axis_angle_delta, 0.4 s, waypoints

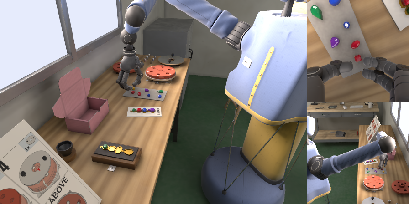R 714 -227 858, 1 1 -100, 86 51 1, 20, tips 0 -22 159, 15 21 160, -15 21 160. Base. Camera 912 733 1361, -27 -81 -52, -95 32 0

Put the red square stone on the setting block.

position: 0.1 0.0 -2.5; rotation: -0.45 0.82 -0.36 0.9; gripper: 2.0; thumb: 0.0 -0.1 0.1; index: 0.0 0.0 0.0; middle: 0.0 0.0 0.0
base: 0.0 0.0 0.0
